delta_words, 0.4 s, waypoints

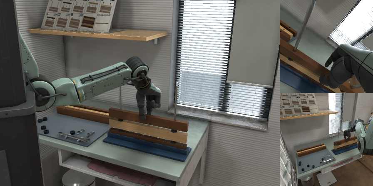R 33 449 1070, 2 100 2, 45 -2 89, 20, tips 20 29 148, 20 83 150, 8 53 84, -13 48 78. Base. Camera 1342, 0 31 95, 100 -1 0

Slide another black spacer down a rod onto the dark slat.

R left 35 up 39 near 11 tipright 1 close 1t500500500i500500500m499500505r500501501 B500500500
